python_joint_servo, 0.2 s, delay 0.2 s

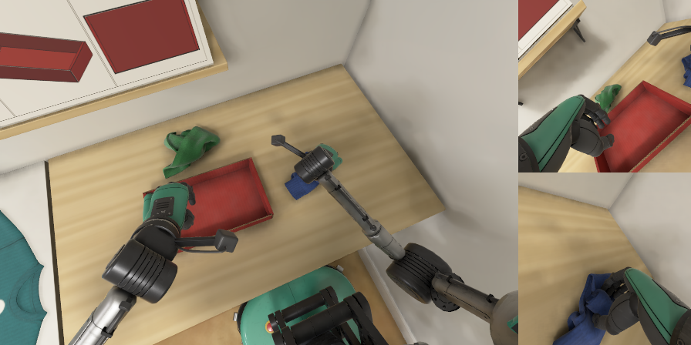R joints 27 1 -25 99 -26 -111 72, 498 -150 25, -6 5 -100, 50 -86 -7, 44, tips 15 17 125, 21 76 126, 4 76 125, -13 76 122, -27 79 109. L joints 66 72 -59 132 53 -68 50, 467 192 178, 7 -2 -100, -97 21 -8, 18, tips 15 -30 124, 21 -63 125, 4 -63 125, -13 -64 122, -28 -66 109. Torso joints 240. Base. Camera 300 103 676, 35 -14 -93, -38 -93 0
right.servo_j([0.466, 0.023, -0.433, 1.731, -0.448, -1.944, 1.263])
right.gripper.move(0.044)
right.move_thumb(0.015, 0.017, 0.125)
right.move_index(0.021, 0.076, 0.126)
right.move_middle(0.004, 0.076, 0.125)
right.move_ring(-0.013, 0.076, 0.122)
right.move_little(-0.027, 0.079, 0.109)
left.servo_j([1.149, 1.254, -1.035, 2.308, 0.922, -1.184, 0.865])
left.gripper.move(0.018)
left.move_thumb(0.015, -0.030, 0.124)
left.move_index(0.021, -0.063, 0.125)
left.move_middle(0.004, -0.063, 0.125)
left.move_ring(-0.013, -0.064, 0.122)
left.move_little(-0.028, -0.066, 0.109)
torso.move(0.240)
base.move(0.000, 0.000, 0.000)

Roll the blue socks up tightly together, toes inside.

right.servo_j([0.465, 0.024, -0.423, 1.731, -0.439, -1.941, 1.258])
right.gripper.move(0.036)
right.move_thumb(0.015, 0.022, 0.125)
right.move_index(0.021, 0.071, 0.126)
right.move_middle(0.004, 0.070, 0.125)
right.move_ring(-0.013, 0.072, 0.122)
right.move_little(-0.027, 0.073, 0.109)
left.servo_j([1.149, 1.254, -1.035, 2.308, 0.922, -1.185, 0.865])
left.move_thumb(0.016, -0.030, 0.124)
left.move_middle(0.005, -0.064, 0.125)
left.move_ring(-0.013, -0.063, 0.121)
left.move_little(-0.028, -0.066, 0.110)
